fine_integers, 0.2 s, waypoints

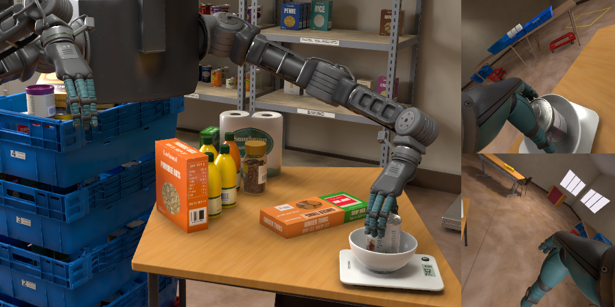R 432 -308 394, 0 0 -100, 100 0 0, 96, tips 15 -12 123, 21 106 124, 4 106 125, -13 107 122. L 661 288 130, -1 2 -100, -33 94 2, 96, tips 15 10 124, 21 -102 125, 4 -102 125, -12 -102 122. Base. Camera 1679 -732 717, -81 50 -30, 52 85 1
43172,-30756,39396,22203,22224,-2,9600,1494,-1202,12307,2112,10564,12425,395,10632,12533,-1255,10667,12163,66116,28839,12957,5208,-30943,-329,9600,1472,979,12376,2109,-10196,12549,438,-10180,12547,-1199,-10226,12197,0,0,0

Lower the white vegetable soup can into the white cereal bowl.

43173,-30752,39390,22205,22222,-6,9600,1492,-1200,12307,2113,10562,12425,393,10631,12533,-1256,10666,12164,65938,28736,16764,5207,-30935,-323,9600,1469,952,12388,2097,-10176,12560,440,-10207,12545,-1194,-10253,12192,-3,-4,0
